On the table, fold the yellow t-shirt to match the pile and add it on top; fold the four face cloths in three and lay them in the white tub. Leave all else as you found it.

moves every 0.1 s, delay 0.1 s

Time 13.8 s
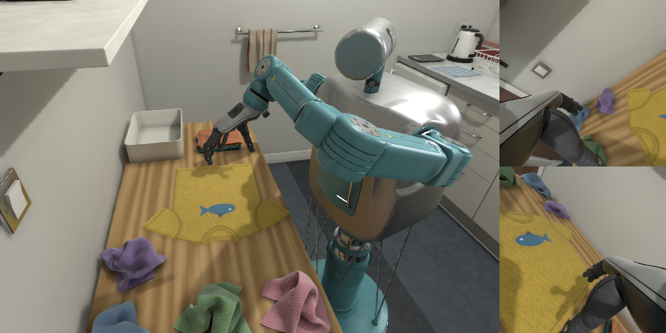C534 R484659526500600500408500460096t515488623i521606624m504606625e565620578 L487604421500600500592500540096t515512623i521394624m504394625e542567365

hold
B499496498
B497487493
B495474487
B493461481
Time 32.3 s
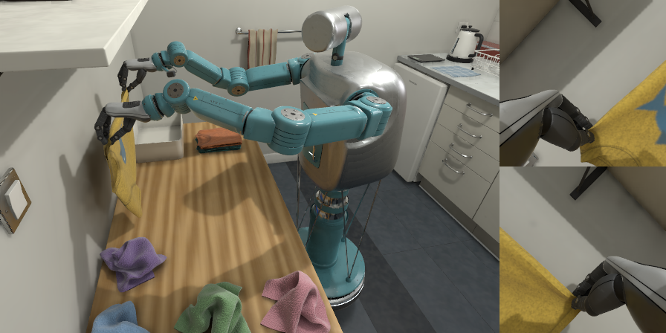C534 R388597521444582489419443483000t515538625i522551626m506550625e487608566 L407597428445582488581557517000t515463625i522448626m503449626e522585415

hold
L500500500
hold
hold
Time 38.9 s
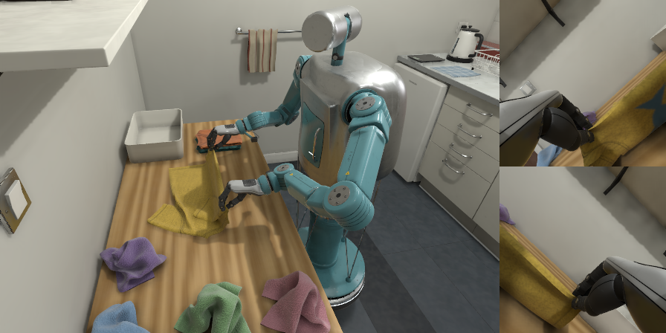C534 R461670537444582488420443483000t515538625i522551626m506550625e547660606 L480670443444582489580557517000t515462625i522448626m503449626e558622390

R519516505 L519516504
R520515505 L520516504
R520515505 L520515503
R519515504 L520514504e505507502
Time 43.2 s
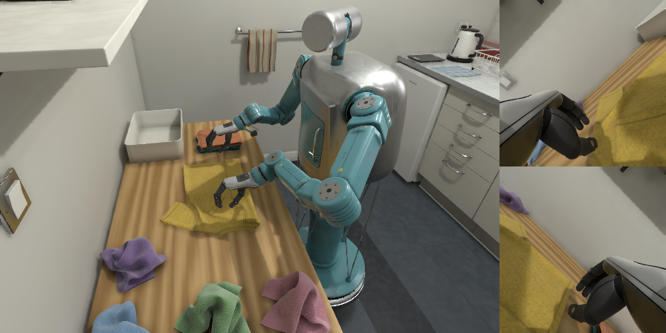C534 R462671537465593493409464481025t515527624i521567625m504567625e542660604 L477672449466594492592535519025t515473624i521433625m504433625e552621393

R466501491502500491500 L450502507503500491500e467492520
R467502491502500491500 L450503508502500491500e467494524
R469503491502500491500 L452503508502500491500e469494526
R471504491501500491500 L455503507502500491500e471494528
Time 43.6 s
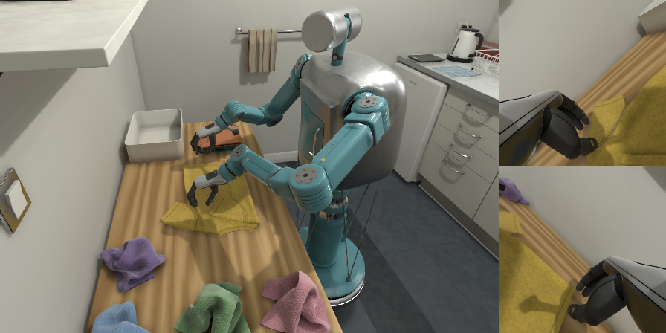C534 R448673533479598496404478480025t515527624i521567625m504567625e526657595 L456673453479598495596521520025t515473624i521433625m504433625e537618402

R474504492501500491500 L459504505502500492500e474494529
R478504494502500492500 L463506503502500492500
R482506495502500493500 L469508502501500493500
R486509495501500495500 L474511501501500495500
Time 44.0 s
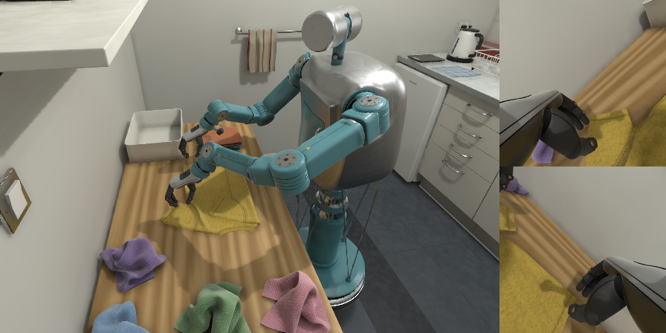C534 R438675530492600499402492480025t515527624i521567625m504567625e515652586 L440675455492600498597508521025t515473624i521433625m504433625e525615414

R488512496501500496500 L478516500501500496500
R490515497501500496500 L482519499501500496500
R493514498 L488517499500500497500
R496510498500500499500 L493512499
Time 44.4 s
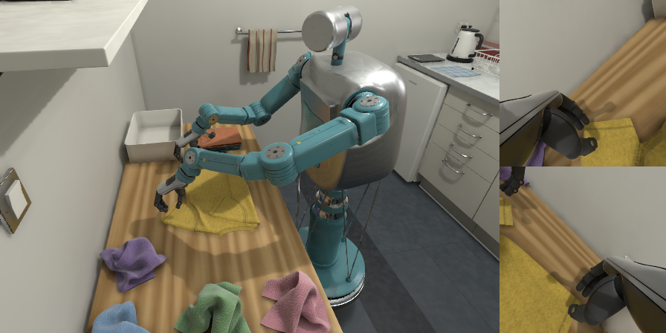C534 R433680529499600500402499479025t515527624i521567625m504567625e511650581 L431681455500600500598500521025t515473624i521433625m504433625e519617426

R499504499500500499500 L497506500
R500501500 L499502499500500500500
hold
hold
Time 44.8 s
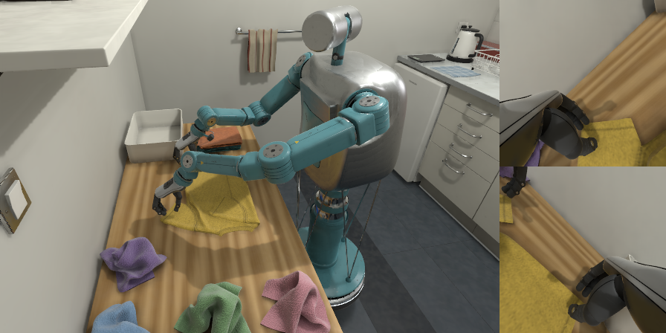C534 R433682528500600500402500479025t515527624i521567625m504567625e510650580 L430684455500600500598500521025t515473624i521433625m504433625e518618430

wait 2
R499502500 L500502500
R499504500 L499504501
R499506500 L499505501
R499508500 L500506500
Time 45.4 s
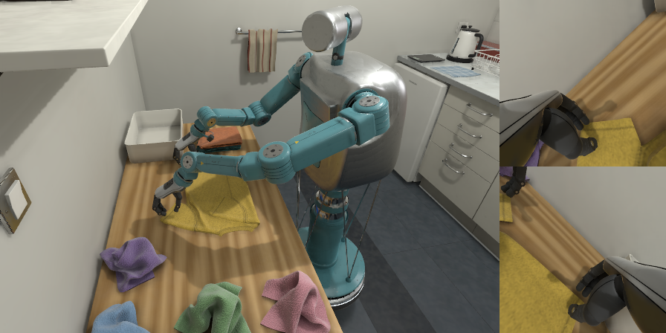C534 R432683528500600500402500479025t515527624i521567625m504567625e510650580 L430684455500600500598500521025t515473624i521433625m504433625e518618431

R499509500 L500506499
R499508499 L500506500500501500500
R499506500 L500505500
R499504500 L500503500
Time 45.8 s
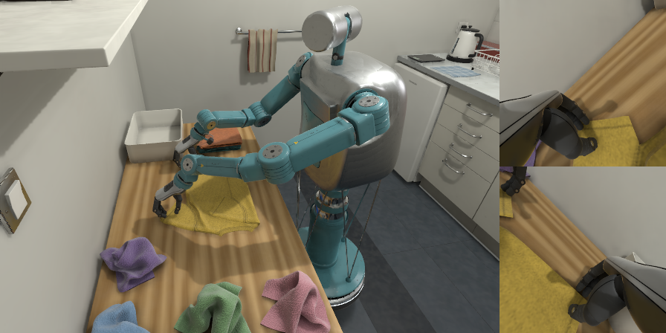C534 R432686528500600500402500479025t515527624i521567625m504567625e511650580 L430687455500600500598500520025t515473624i521433625m504433625e518620432

hold
R500501500
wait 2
L500501500
R500501500 L500502500
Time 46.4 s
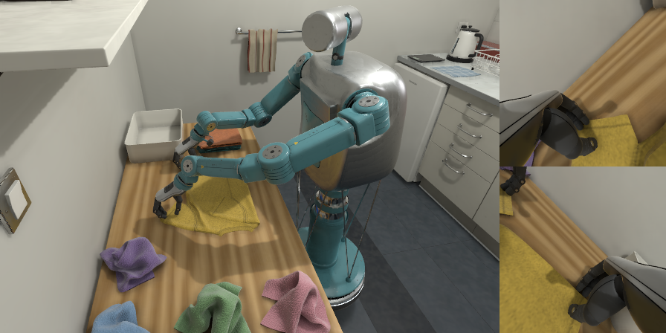C534 R432688528500600500402500479025t515527624i521567625m504567625e511650579 L430688455500600500598500520025t515473624i521433625m504433625e518620432

R500503500 L500503500
R500504500 L500503500
R500503500 L500503500
R500503499 L500503500
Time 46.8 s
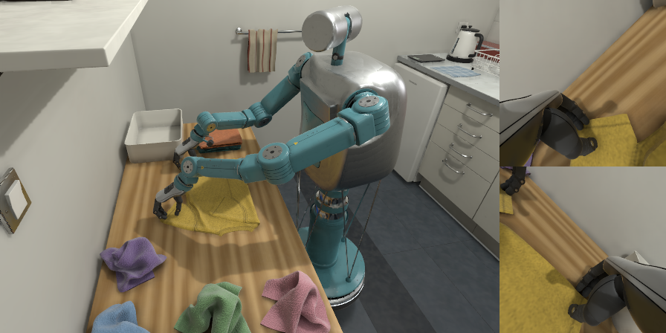C534 R432689529500600500402500479025t515527624i521567625m504567625e511651579 L430689455500600500598500520025t515473624i521433625m504433625e519620433

R500503499 L500504500
R500503500
hold
Lm500500501
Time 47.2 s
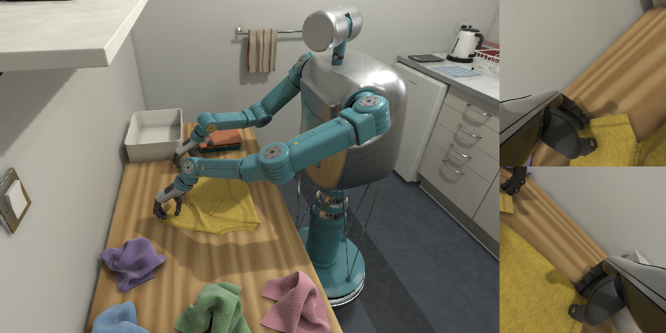C534 R432689528500600500402500479025t515527624i521567625m504567625e511651579 L429689455500600500598500520025t515473624i521434625m504433625e518621433

Rt500500501 Li500499501
R500503500
hold
Lt499499500
Rt500506500i500495500m500495500 Lt500495500i500505500m500505500
hold
Rt500507500i500495500m500495500 Lt500495500i500506500m500506500
Rt501507499i500495500m500495500 Lt500496500i500506500m500505500
Rt501507499i500495500m500495500 Lt500496500i500506500m500505500
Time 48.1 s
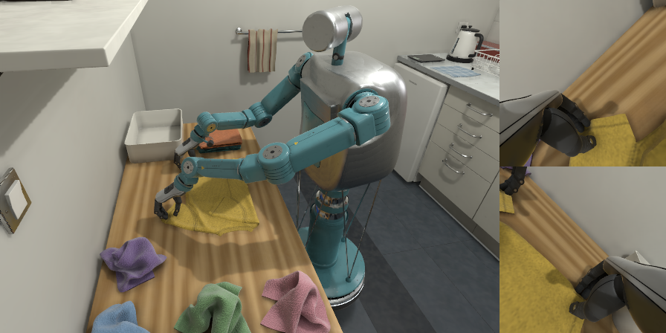C534 R432689528500600500402500479016t514531625i521562625m504562625e511651579 L429689455499600500598501520016t515469624i521438626m504438625e518621433

Rt501507500i500494500m500495500 Lt500495500i500506500m500505500
Rt500505500i500494500m500494500 Lt500495500i500506500m500505500
Rt500505500i500494500m500494500 Lt500495500i500506500m500505500
Rt500507499i500493499m500494499 Lt500495500i500507499m500506500
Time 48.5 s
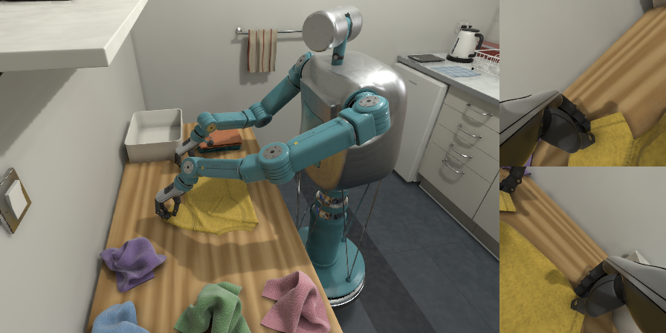C534 R432689528500600500402500479004t515537625i521556626m504556626e511651579 L429689455499600500598501520005t515465625i521445626m504445626e518621433

Rt500504500i500493499m500494500 Lt500494500i500507498m500506500
Rt500503499i500493498m500494499 Lt500493499m500506499
Rt501513496i499493497m501497498 Lt501490497i499507497m500502498
Rt503529488i498483492m501492495 Lt503475490i498517493m500507496
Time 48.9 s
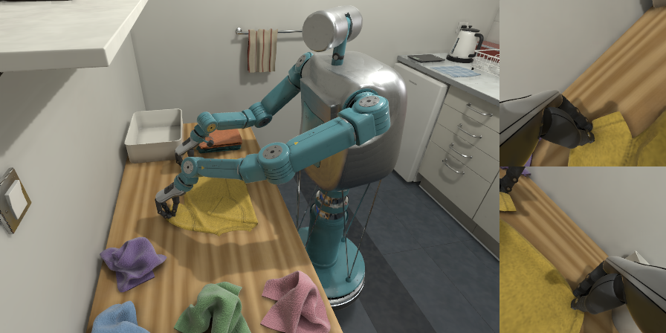C534 R432689528500600500402500479000t515537626i521552626m504550626e511651579 L429689455500600500598500520000t515462626i521449626m504451626e518621433

Rt505542478i497475486m501488492 Lt505462480i496527486m501511493
Rt506544475i497472485m501486492 Lt506458475i496530483m501511493
Lt507460476m501508495
Lt506465479m501509495
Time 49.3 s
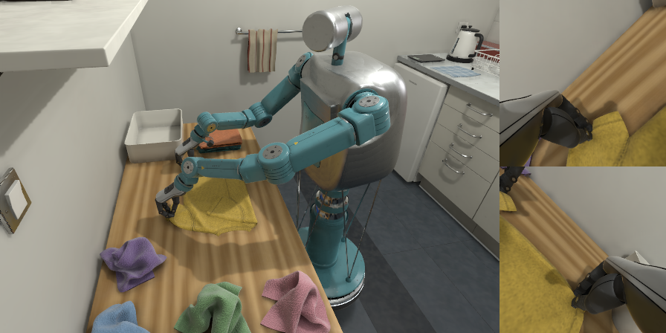C534 R432689528500600500402500479000t515540625i522551626m506550625e511651579 L429689455500600500598500520000t514455623i521454624m504455623e518621433

L500503500i496523486
hold
Li496523486
L500504500
hold
hold
R500505501
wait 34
Ri496472484
hold
hold
hold
hold
hold
hold
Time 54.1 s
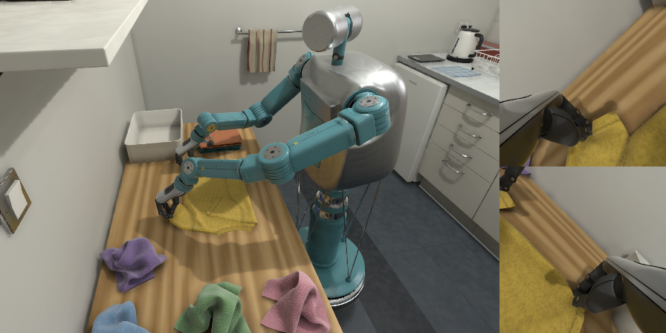C534 R432689528500600500402499479000t514541625i522550625m504550626e512651579 L430689455500600500598500520000t514452622i521455624m504455623e518621433

hold
Ri496473485
hold
Rt507541476
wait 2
L500502500t506473484i497519489m501506496
L500501500t503495496i499501498m500492501
L500498500t501521502i500478502m499478503
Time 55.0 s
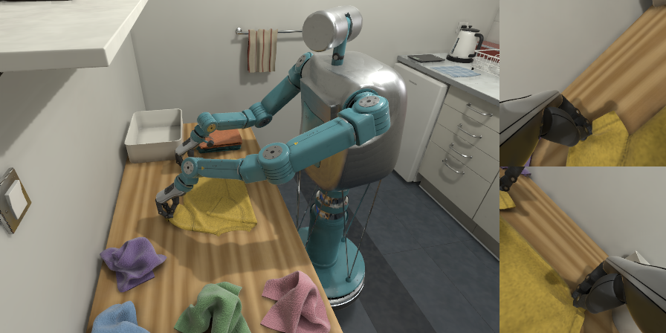C534 R432689528500600500402499479000t513542624i521548625m504551626e512651579 L430689455500600500598500520000t515452622i522454624m505454623e518621433

L500496499t500531503i500472501m500475503
L499495499t501531504i499470501m500479503
L500495500500499500500i499485500m500487500
L500495500i499496500
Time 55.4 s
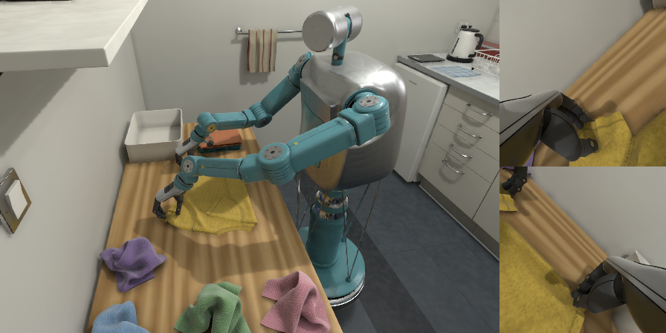C534 R432689528500600500402500479000t513542624i521548625m504551626e511651579 L430687455500600500598500520037t515479624i521425625m505430625e519620432

L500495499i500501500
L500495498
L501495499
L502495499
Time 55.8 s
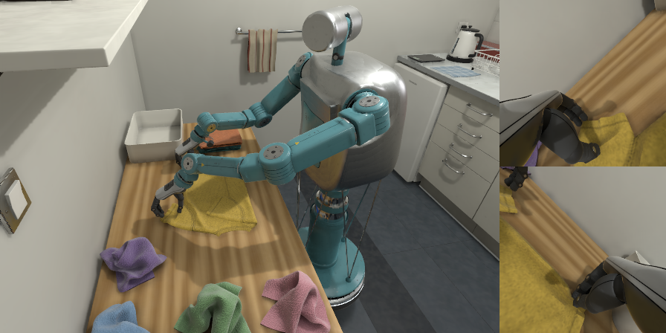C534 R432689528500600500402500479000t513542624i521548625m504551626e511651579 L430685455500600500598500521044t515483624i521424625m504424625e519619431

L502495499
L501497499
L501498499
hold
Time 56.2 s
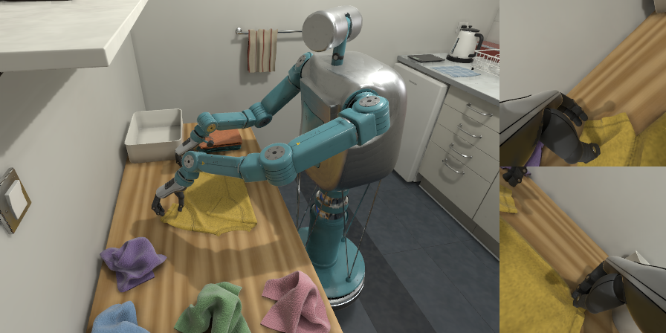C534 R432689528500600500402500479000t513542624i521548625m504551626e511651579 L431683454500600500598500521044t515483624i521424625m504424625e519618429

hold
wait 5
L499501501
hold
hold
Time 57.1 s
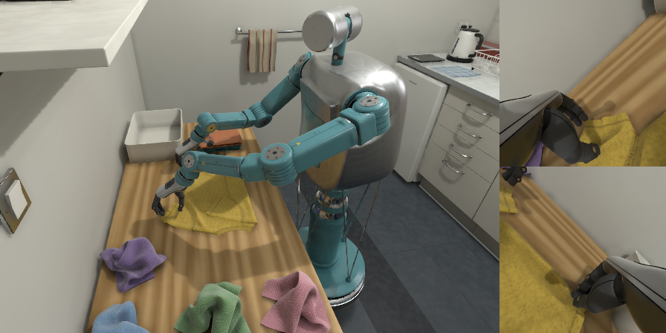C534 R432689528500600500402500479000t513542624i521548625m504551626e511651579 L431683454500600500598500521044t515483624i521424625m504424625e519618428

hold
L500503499
L501506499
L503509498
L503510498
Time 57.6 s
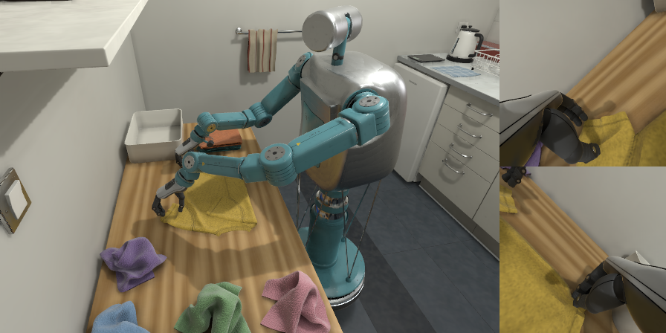C534 R432689528500600500402500479000t513542624i521548625m504551626e511651579 L431684454500600500598500521044t515483624i521424625m504424625e519619428

L502509499
L501507500
hold
hold
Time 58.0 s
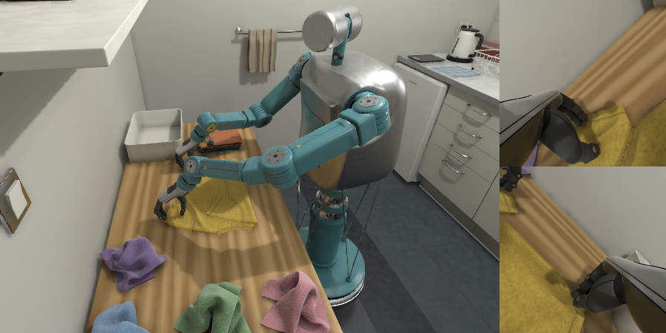C534 R432689528500600500402500479000t513542624i521548625m504551626e511651579 L432688454500600500598500521044t515483624i521424625m504424625e520621428

hold
L500501500
L500502500
L499503500
L499503500
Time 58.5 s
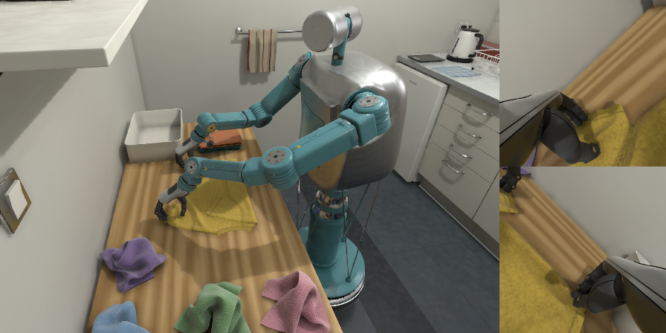C534 R432689528500600500402500479000t513542624i521548625m504551626e511651579 L433688454500600500598500521044t515483624i521424625m504424625e520621428

L500503500
L500503500
L499504500
hold
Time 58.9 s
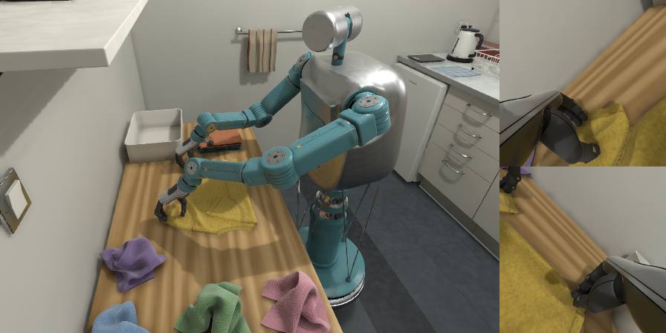C534 R432689528500600500402500479000t513542624i521548625m504551626e512651579 L432689454500600500598500521043t515483624i521424625m504424625e520621428

L500504500
Lm500499501
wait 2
Lt500495500i500505500m500505500
hold
Lt500495500i500505500m500505500
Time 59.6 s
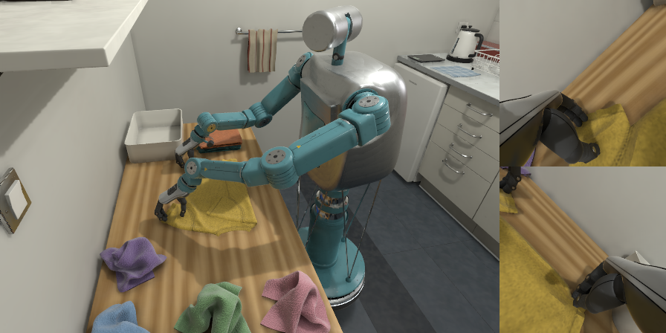C534 R432689528499600500402499479000t513542624i521548625m504551626e512651579 L432689454499600500598501521040t515481624i521426625m504426625e520621429

Lt500496500i500505500m500505500
Lt500496500i500505500m500505500
Lt500496500i500505500m500505500
Lt500495500i500505500m500505500
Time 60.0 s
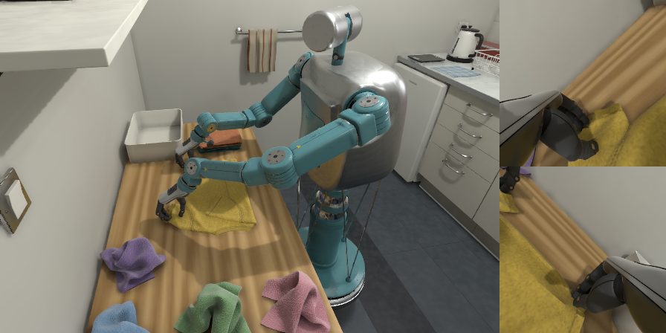C534 R432689528499600500402499479000t513542624i521548625m504551626e512651579 L432689454500600500598500521030t515478624i521432625m504433625e520621429

Lt500495500i500505500m500505500
Lt500495500i500505500m500505500
Lt500494500i500505500m500505500
Lt500494500i500505500m500505500
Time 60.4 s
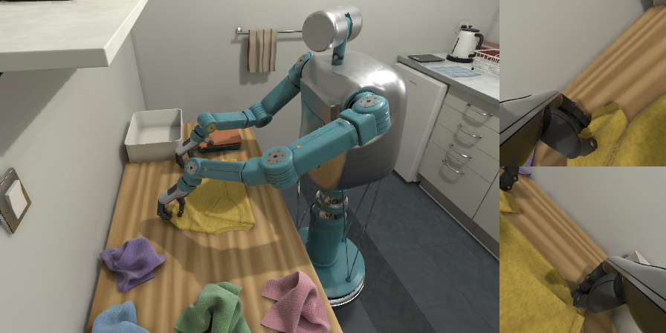C534 R432689528499600500402499479000t513542624i521548625m504551626e512651579 L432689454500600500598500521020t515474625i521437625m504439625e520621429

Lt500494500i500505500m500505500
Lt501493500i500505500m500505500
Lt501493500i500506500m500505500
Lt500493499i500506500m500505500
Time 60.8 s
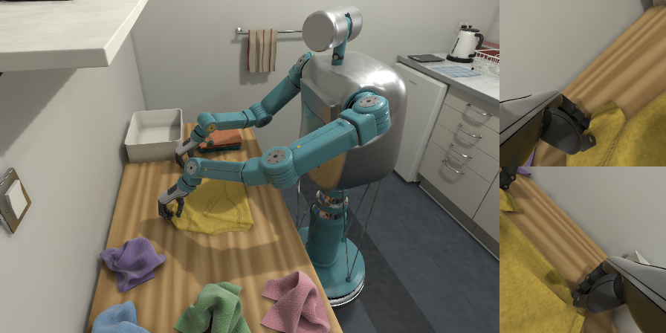C534 R432689528499600500402499479000t513542624i521548625m504551626e512651579 L432689454500600500598500521009t515468625i521443626m504444625e520621429

L500504499t500492499i500506500m500505500
Lt500493499i500506499m500505500
Lt500493499i500506498m500506499
L501504500t501489497i499508497m500504498
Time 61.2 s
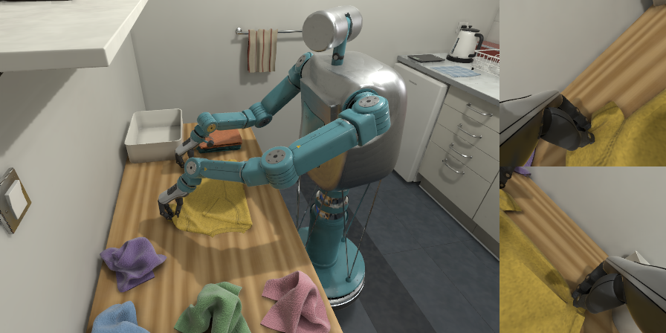C534 R432689528499600500402499479000t513542624i521548625m504551626e512651579 L432689454500600500598500521000t515464625i521448626m504449626e520621429

Lt503473489i498518492m501508495
Lt505461479i497527486m501513492
Lt506458476i497530484m501514492
L500504499
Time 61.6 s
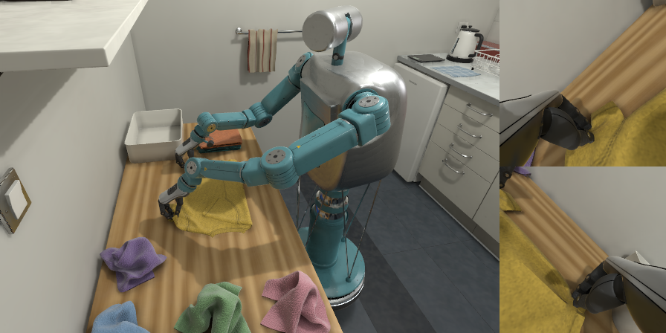C534 R432689528499600500402499479000t513542624i521548625m504551626e512651579 L432689454500600500598500521000t515463625i521449626m505450625e520621429

hold
Lt506457476i496529483m501514492
L500505499
hold
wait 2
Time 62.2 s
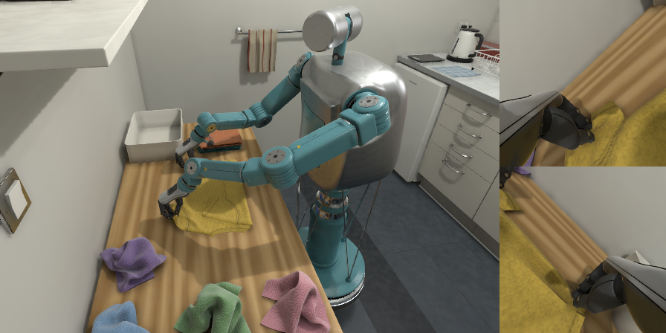C534 R432689528499600500402499479000t513542624i521548625m504551626e512651579 L432689454500600500598500521000t515463625i522450626m505451625e520621429

L500504500
hold
hold
hold
L500505500
hold
hold
L500504500
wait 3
R500501501500501501500 L501500500500501501500
R501498501 L503495500500501502500
R502495501499500503500 L505489501500500503500
R503491501499500504500 L506483501499500504500
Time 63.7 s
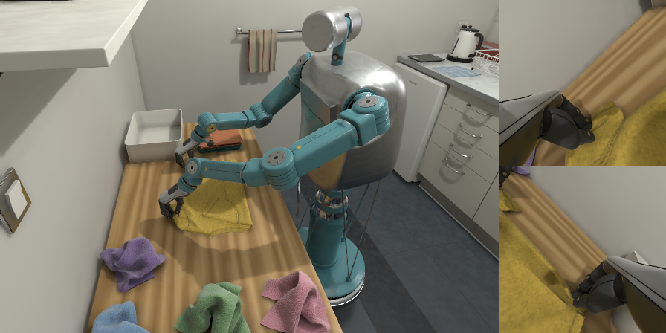C534 R432688528499600500402499480000t513542624i521548625m504551626e512651580 L433688454499600500598501520000t515463625i522450626m505451625e521621427

R503490501499500505500 L507483502499500505500
R503492501499500505500 L509485501499500505500
R505494501499500505500 L511486501499500505500
R506494501499500506500 L513486502499500506500
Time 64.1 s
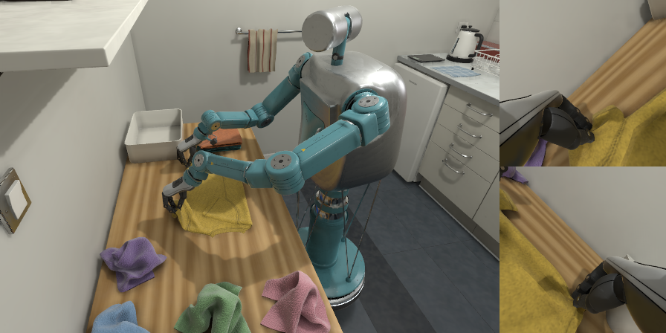C534 R433685529492600498402492480000t513542624i521548625m504551626e514653582 L436681454492600499598509520000t515463625i522450626m505451625e524620420

R507495501499500506500 L515487503499500506500
R507496502499500506500 L516489503499500506500
R508497502498500506500 L516491502499500506500
R508498502498500507500 L517494503499500506500e509501487
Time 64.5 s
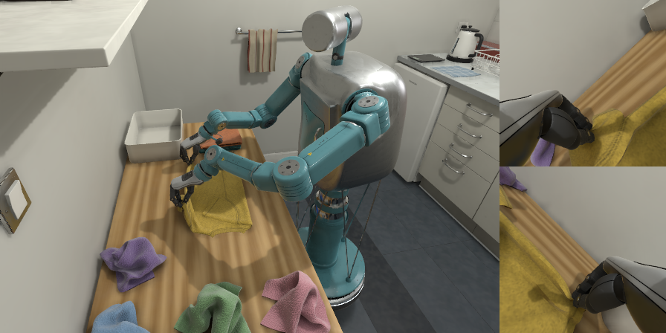C534 R435682529483599497404483480000t513542624i521548625m504551626e518655585 L442675455482598497596518520000t515463625i522449626m505451625e528620413

R508499501499500507500 L518497503498500506500e509502489
R508500501499500506500 L519499503498500506500e510504490
R509500502499500506500 L519499503499500506500
R509501502498500506500 L520500503499500506500
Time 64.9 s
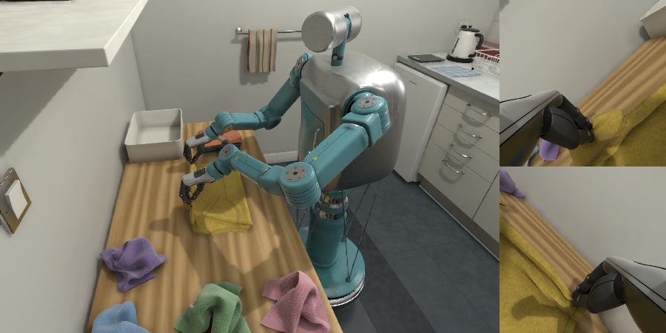C534 R438681530473596495406473480000t513542624i521548625m504551626e524658589 L449673457473596495594528519000t515462625i522449626m505451625e532621408

R509501502498500507500 L519500504498500506500
R509501502499501507500 L519501504498500506500
R509501502499500506500 L519502503499500506500
R509502501499500505500 L518504502499500506500
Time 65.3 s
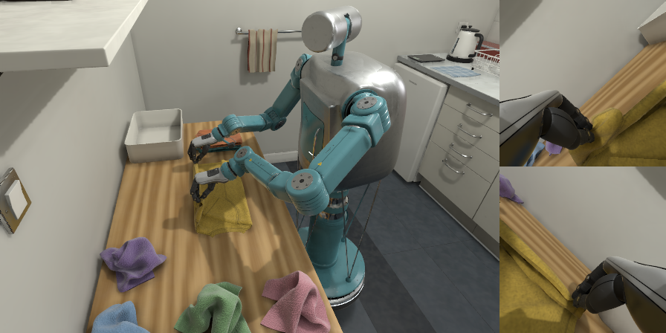C534 R442681530464593493409463481000t513542625i521547625m504551626e530661591 L457673458464593493591537519000t515462625i522449626m505451625e537625405

R509503501499500506500 L518507503499500505500
R509504501499500506500 L518509503499500505500e508508498
R508504502499500506500 L517510503499500506500
R508504502498500505500 L516511503498500506500
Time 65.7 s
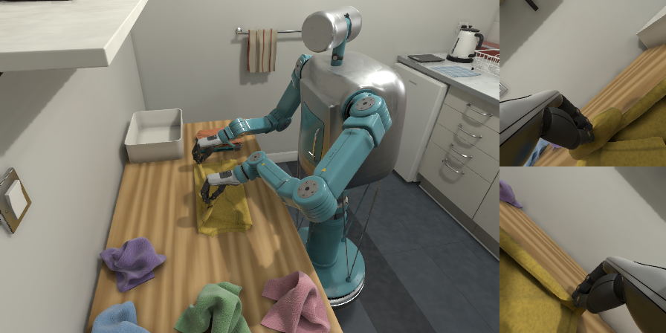C534 R446682531456590491412455482000t513542624i521547625m504551626e537663593 L465675459456590492588544518000t515462625i522449626m505451625e541629403

R508505501499500505500 L515512503498500504500
R508505501499500504500 L514512503499500503500
R507506502499500503500 L514513502500500503500
R506506502499500503500e510500503 L513514502500500503500
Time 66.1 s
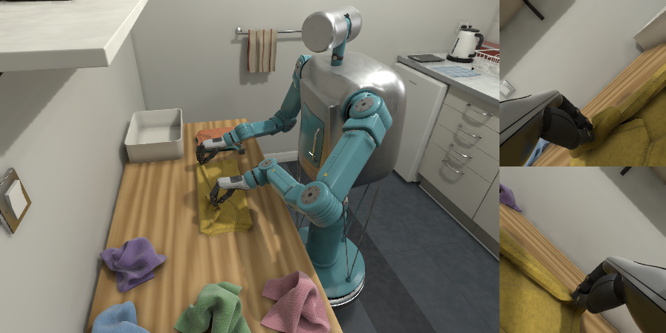C534 R449684531450586490416449483000t513542624i521547625m504551626e543665594 L471680460450586490584551517000t515462625i522449626m505451625e545633404

R505505501500500503500e507500502 L510512502499500503500
R504504501 L506508501
L503504501
R500501500 L501502500
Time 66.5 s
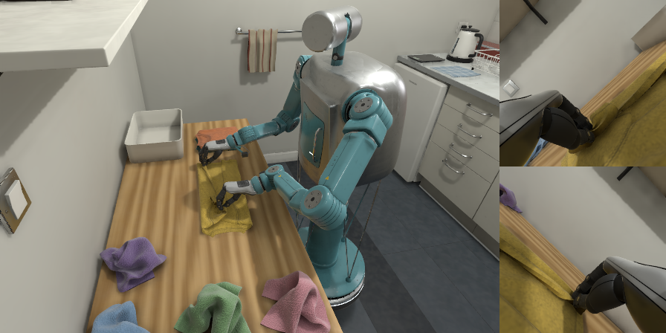C534 R451686532447584489418446483000t513542624i521547625m504551626e546665595 L475684461447584489582554517000t515462625i522449626m505451625e548637404

hold
hold
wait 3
L500499499
hold
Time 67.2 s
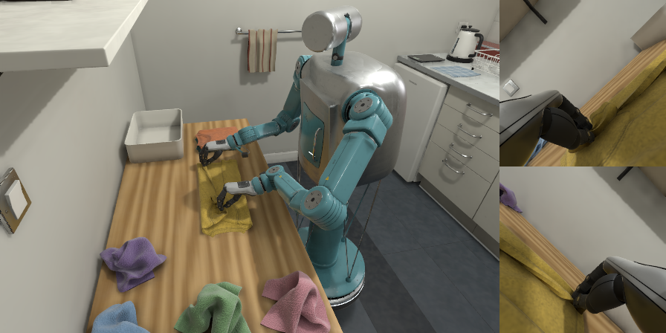C534 R451686532447584489418446483000t513542624i521547625m504551626e547665595 L475685461447584489582554517000t515462625i522449626m505451625e548637405

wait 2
R500499500t507536480i497480489m501488493 L500499501t505462480i496525486m500511493
Rt504515492i499498497m500502497 Lt502483492i498505497m499497498
R501498500t502488500i501518501m500514500 L500499501t500509499i499485500m499483500
R501498500t502478500i500524501m501517500 L500499501t500520500i499478500m500480500
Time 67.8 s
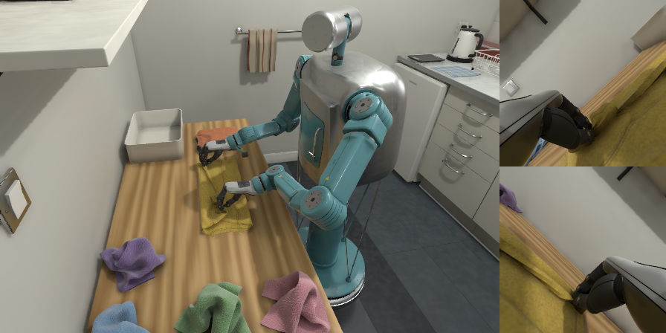C534 R451686532447584489418446483000t513542624i521548625m503552625e547665595 L475684461447584489582554517000t515462625i522448626m505450625e548637404

R500498500499500501500t503474501i499525500m501519500 L500498501t500523501i500477499m500481500
R500498500t501485500i499513500m500512500 L501498500500500501500t500514500i500487499m500488500
Rt500495500i500504500m500506500 L501499500t500504500i500497500
R501499500 L501499501m500498500
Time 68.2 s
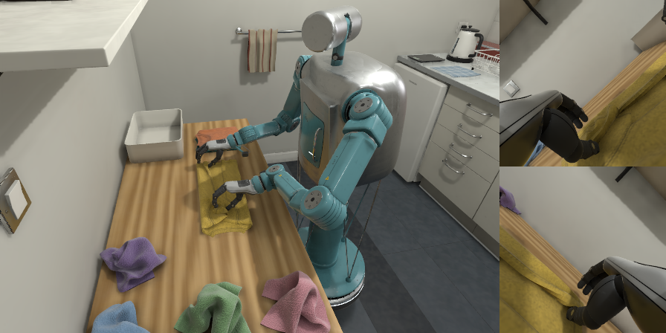C534 R451685532446584488418445483039t515519624i521575625m504573625e547665595 L476683461447584489582554517040t515481624i521425625m504428625e548637404

R501498500t500501500 Lt500499500
L500499501
R500499500
hold
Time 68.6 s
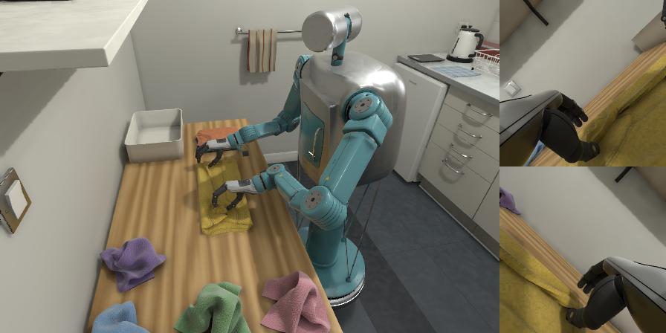C534 R452684532446584489418445483040t515519624i521574625m504574625e547665595 L476683461446584489582555517040t515481624i521426626m504426625e548637405

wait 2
R503499501 L503499500
R507498502 L507498501
R511497503 L511497502e500499499
R514495503501500500500 L514495503500499499500
